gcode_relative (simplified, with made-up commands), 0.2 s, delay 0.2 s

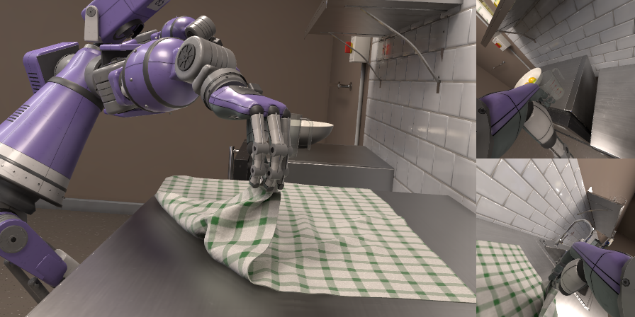R -133 -913 1019, -10 -37 -92, -12 -91 39, 0, tips 10 45 122, 21 51 125, 3 56 126, -12 48 121. L 475 -96 1073, 0 0 -100, -100 0 0, 96, tips 15 12 123, 21 -106 124, 4 -106 125, -13 -107 122. Camera -613 -1390 1144, 66 74 -15, 75 -66 6

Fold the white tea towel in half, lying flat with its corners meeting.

T1 G91 G1 X40.7 Y6.1 Z7.3 A3.5 B0.5 C7.4 S0.0
